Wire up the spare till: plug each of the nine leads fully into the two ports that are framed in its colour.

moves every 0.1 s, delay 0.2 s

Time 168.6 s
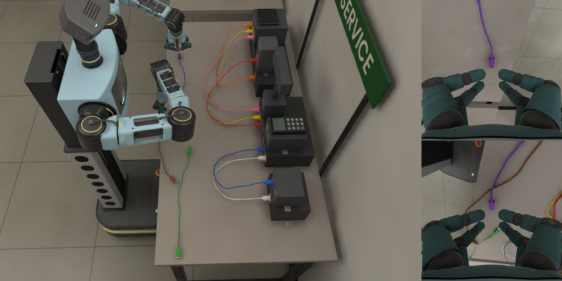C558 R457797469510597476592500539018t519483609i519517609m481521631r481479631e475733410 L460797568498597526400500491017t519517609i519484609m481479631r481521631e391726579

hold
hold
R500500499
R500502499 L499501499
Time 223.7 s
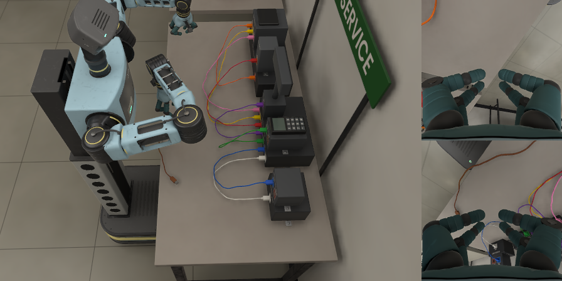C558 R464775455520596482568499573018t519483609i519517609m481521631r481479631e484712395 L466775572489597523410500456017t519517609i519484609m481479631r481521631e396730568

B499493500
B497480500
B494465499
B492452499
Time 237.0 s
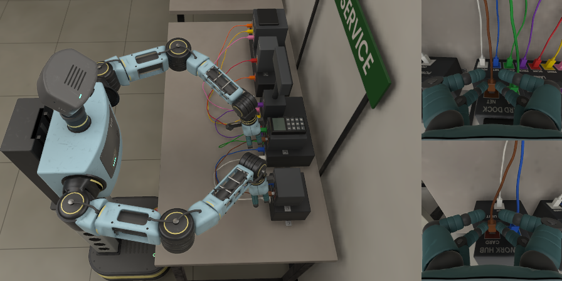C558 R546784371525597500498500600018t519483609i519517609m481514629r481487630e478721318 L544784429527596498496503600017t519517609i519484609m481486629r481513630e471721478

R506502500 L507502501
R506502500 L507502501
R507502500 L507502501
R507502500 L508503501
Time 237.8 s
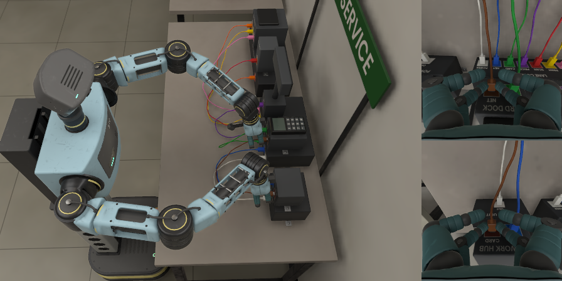C558 R547784371525597500498500600018t519483609i519517609m481514629r481487630e478722321 L546784429528596498496503600017t519517609i519484609m481487629r481513629e471722475

hold
hold
hold
hold
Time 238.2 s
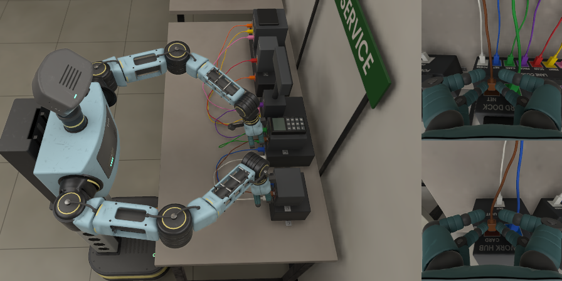C558 R548784371525597500498500600018t519483609i519517609m481514629r481487630e479722321 L546784429528596498495503600017t519517609i519484609m481487629r481513629e472722475

R503503499500500496500e498495491 L503502502500501499500
R499503499501500492500e497492483 L499501501501502497500
R499503499501500492500
R501502499 L501502501
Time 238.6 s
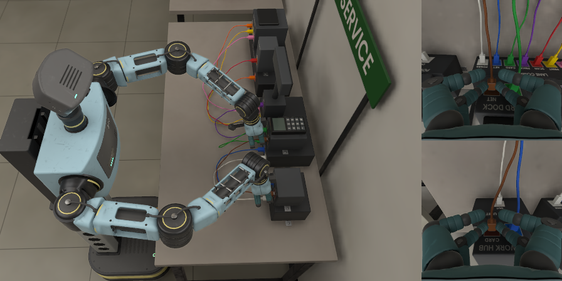C558 R548784371527596500498500600018t519483609i519517609m481514629r481487630e478720319 L546784429528596498496503600017t519517609i519484609m481487629r481513629e471722476

R503501500 L503501501500501500500
R504501500 L505501501e502499496
R505502500 L506502501e502498495
R506502499 L506502501
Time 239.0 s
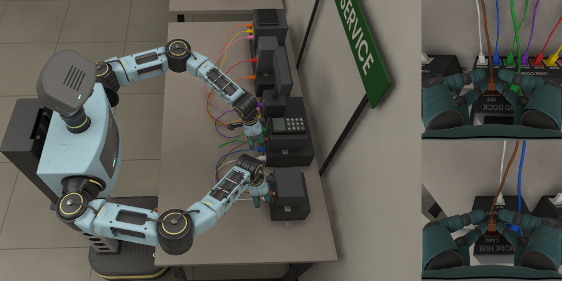C558 R548785371532595501498500600018t519483609i519517609m481514629r481487630e478720317 L546784429530595499498502600017t519517609i519484609m481487629r481513629e471722477

R507502499 L507502501
R507502500
R508503500 L508503501
L509503501
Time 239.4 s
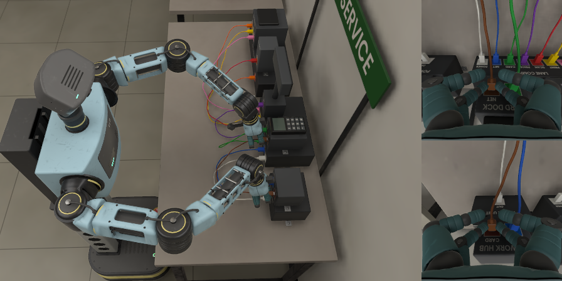C558 R548785371532595501498500600018t519483609i519517609m481514629r481487629e478720317 L546784429530595498498502600017t519517609i519484609m481487629r481513629e471721476

R509503500
L510503501
hold
R509504499
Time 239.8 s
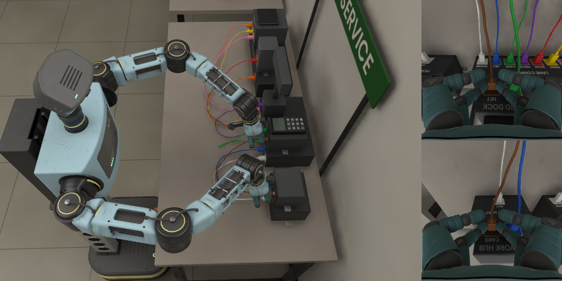C558 R548785371532595501498500600018t519483609i519517609m481514629r481487629e478720318 L547784429530595498498502600017t519517609i519484609m481487629r481513629e471721476

L509504501
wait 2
L504502501
R508505499 L499500500
R504503499 L498500500
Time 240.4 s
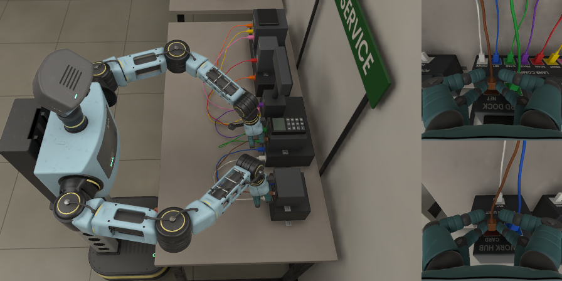C558 R548785371533595501498500600018t519483609i519517609m481514629r481487629e478720318 L547784429530595498498502600017t519517609i519484609m481487629r481513629e471721476

R499501499
R495499499 L500499500
hold
hold
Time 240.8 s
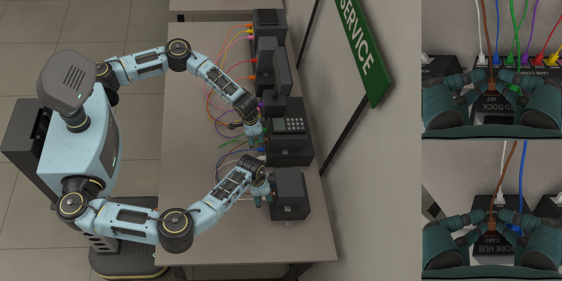C558 R549785371533595501498500600018t519483609i519517609m481513629r481487629e478720317 L546784429530595498498502600017t519517609i519484609m481487629r481513629e471721477

hold
Rm500505500r500495500
Rm500507499r500493499
Rm500506498r500494498
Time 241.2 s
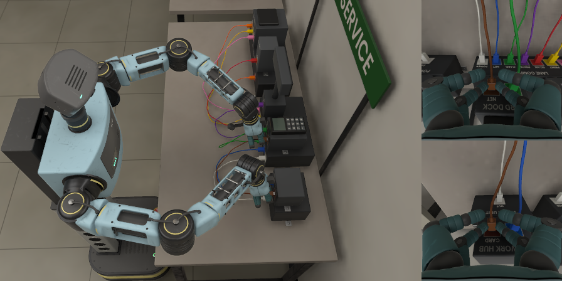C558 R548785371532595501498500600018t519483609i519517609m481514629r481486629e478720316 L546784429530595498498502600017t519517609i519484609m481487629r481514629e471721478

Rm500508499r500492499
Rm500504501r500496501
Rm500502502r500498502
Rm500499502r500501502
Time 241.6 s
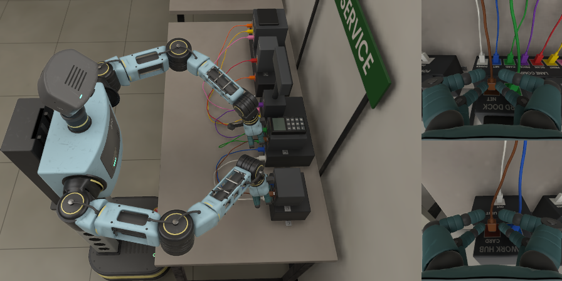C558 R548785371532595501498500600018t519483609i519517609m481522628r481478628e478720316 L546784429530595498498502600017t519517609i519484609m481487629r481514629e471721478

Rm500499502r500501502
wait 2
Lm500492499r500508499
Lm500493499r500507499
Lm500494498r500506498
Lm500493500r500507500
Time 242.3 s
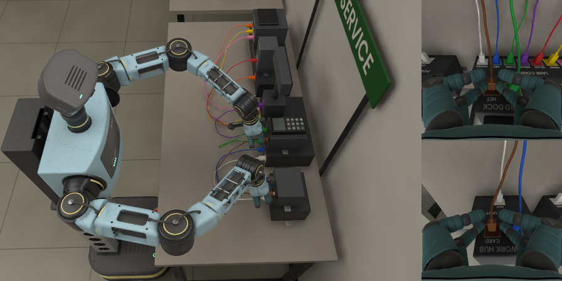C558 R548785371532595501498500600018t519483609i519517609m481522631r481479631e478720316 L546784429530595498498502600017t519517609i519484609m481485629r481516629e471721478

Lm500497502r500503502
Lm500499503r500501503
hold
R499499500
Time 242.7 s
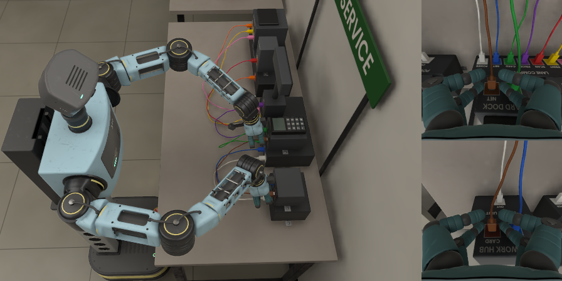C558 R548785371532595501498500600018t519483609i519517609m481522631r481479631e478720316 L547784429530595498498502600017t519517609i519484609m481478629r481522629e471721478

hold
hold
R494500500 L493502500501500500500
R489501499 L488504499
R486501499500499500500 L485505499502499500500
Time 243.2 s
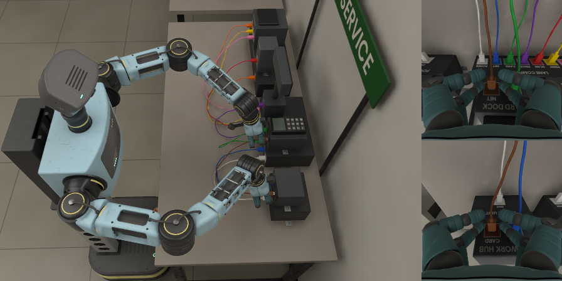C558 R548785371532595501498500600018t519483609i519517609m481522631r481479631e478720316 L547784429530595498498502600017t519517609i519484609m481479631r481521631e470721478

R486501499 L486504499
R490500499 L490503499
hold
R498500500 L498500500
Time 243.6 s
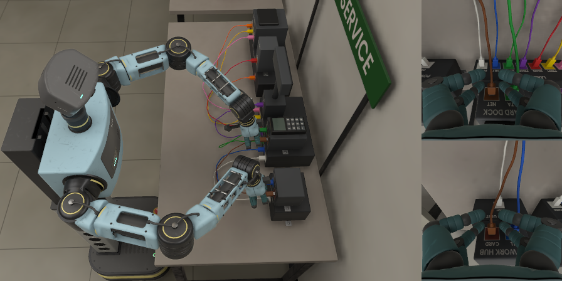C558 R544786371532595501497500600018t519483609i519517609m481522631r481479631e477719313 L542786429530595500497501600017t519517609i519484609m481479631r481521631e469721480

hold
hold
Rm500492500r500508500
Rm500492501
Rm500492500r500508500
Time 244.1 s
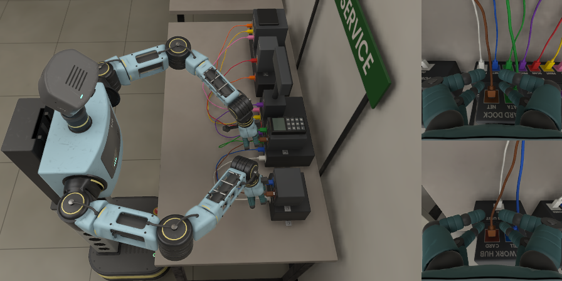C558 R544786371532595501497500600018t519483609i519517609m481522631r481479631e477719313 L542786429530595500497500600017t519517609i519484609m481479631r481521631e469721480

Rm500494500r500506500
hold
hold
hold
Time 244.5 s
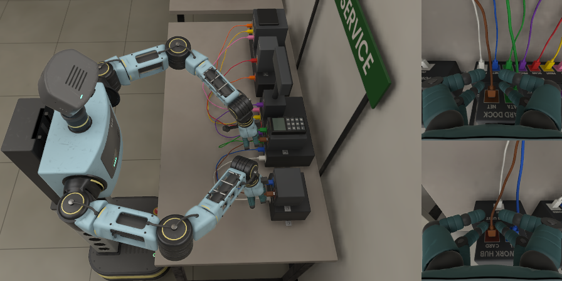C558 R544786371532595501497500600018t519483609i519517609m481513631r481487631e477719313 L542786429530595500497500600017t519517609i519484609m481479631r481521631e469721480

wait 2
Lm500508501r500492501
hold
Lm500508500r500492500
Rr500502499 Lm500506499r500494499
hold
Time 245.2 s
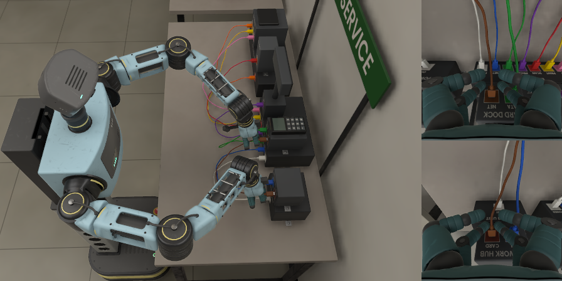C558 R544786371532595501497500600018t519483609i519517609m481512631r481488631e477719313 L542786429530595500497500600017t519517609i519484609m481485632r481516632e469721480

Rr500503499 Lm500502500
Lr500499500
hold
Rm500499500
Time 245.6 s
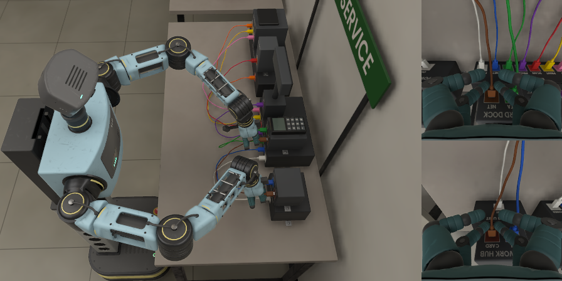C558 R544786371532595501497500600018t519483609i519517609m481512631r481489631e477719313 L542786429530595500497500600017t519517609i519484609m481489631r481512631e469721480

Rm500498499r500501499
Rm500497499
Rr500500499
Rm500497499r500499500
Rm500497499r500499501
R500498500 L500498500
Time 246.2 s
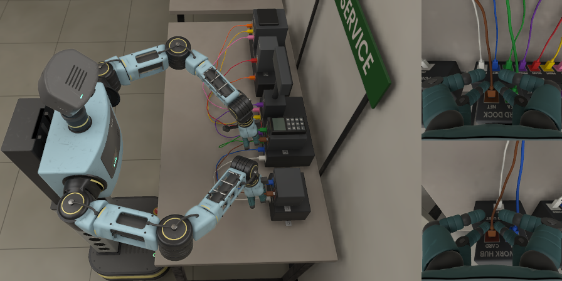C558 R544786371532595501497500600018t519483609i519517609m481511631r481489630e477719313 L542786429530595500497501600017t519517609i519484609m481489631r481511631e469721480

R502498500m500498500r500501502 L502498499
R504498501r500502501 L505498500
R507499500m500500501r500503500 L507499500
R509500500r500504499 L509500500m500501499r500499500
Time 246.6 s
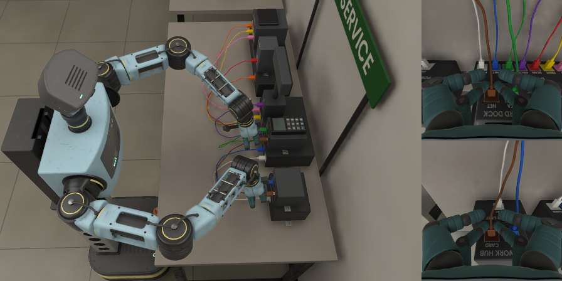C558 R544785371532595501497500600018t519483609i519517609m481510631r481488632e477719313 L542785429530595500497500600017t519517609i519484609m481489631r481511631e470721479

R510501500m500501500r500505497 L510501500
R511502500 L511502501m500502499r500498500
R512503500m500500498r500503497 L512503501m500504499
L511504501m500505499r500497500
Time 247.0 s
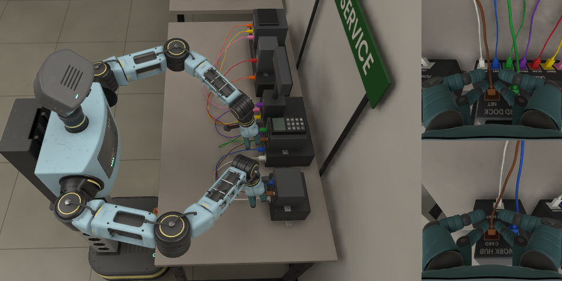C558 R544785371532595501497500600018t519483609i519517609m481512632r481489632e477720315 L543785429530595500497500600017t519517609i519484609m481487631r481512631e471722477

R511504500
hold
Lm500503499r500498499
L509504502m500505499r500496498
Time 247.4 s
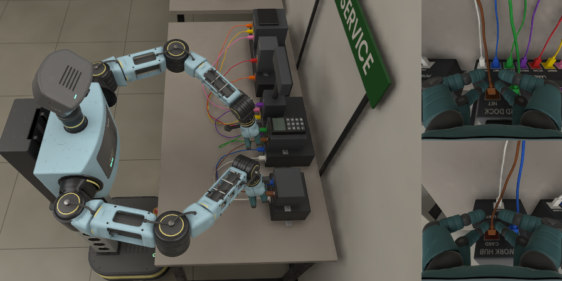C558 R545785371532595501497500600018t519483609i519517609m481513630r481488630e477720316 L544785428530595500498500600017t519517609i519484609m481487632r481513632e471722477

Lm500508498r500495497
Lm500510497r500494496
Lm500513496r500491496
Lm500514495r500489495
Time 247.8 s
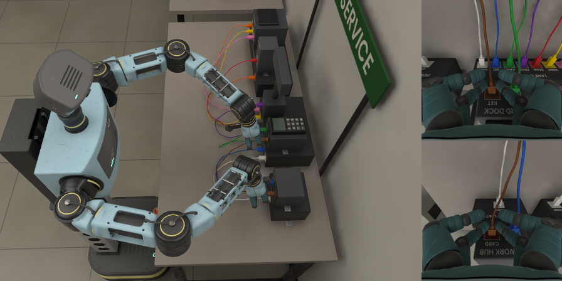C558 R546786371532595501497500600018t519483609i519517609m481514630r481487631e478720316 L545786429530595500497500600017t519517609i519484609m481486632r481514631e471722477

Rm500493500r500505500
R499500500m500494501r500506501 L500500502
R498500499 L499499502
Rm500492500r500507500 L500499503
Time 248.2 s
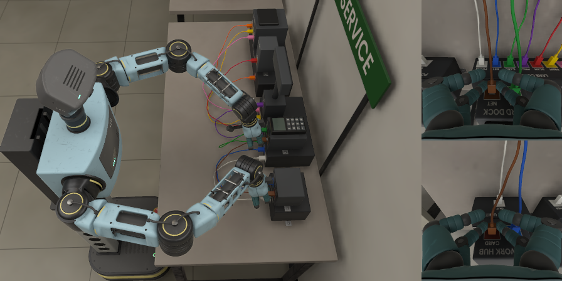C558 R547786371532595501497500600018t519483609i519517609m481514632r481486632e478720316 L545786429530595500497501600017t519517609i519484609m481487632r481514631e471722477

R501502499m500489498r500510498 L502500502
Rm500486495r500512496
R502503500 L502501501
hold
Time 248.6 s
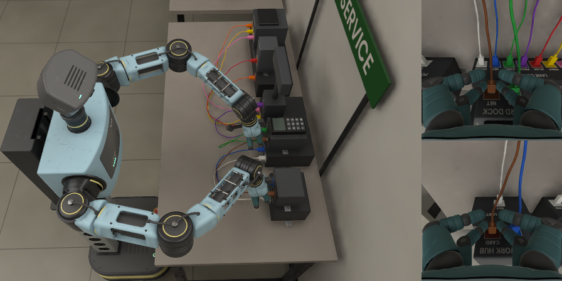C558 R547785371532595501497500600018t519483609i519517609m481515634r481487633e477720315 L545785429530595500498501600017t519517609i519484609m481487632r481514631e471722477

Rm500497498r500500498
Rm500498497r500498498
Rr500498498
Rm500495497r500501498
